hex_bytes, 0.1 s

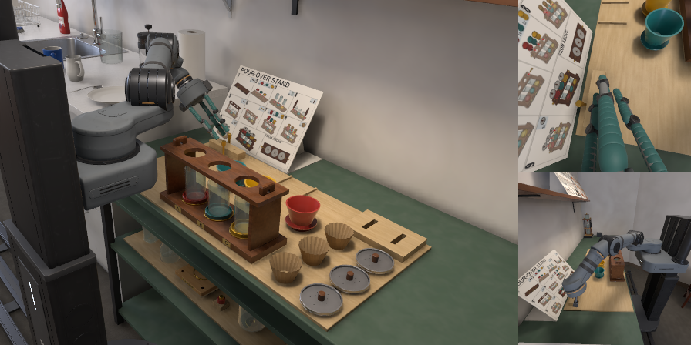R -102 622 1509, 63 71 -32, -7 -35 -93, 36. Base. Camera 1500, 2 46 89, 100 -5 0

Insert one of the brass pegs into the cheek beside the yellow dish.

7E47E8841800800800B87800800800
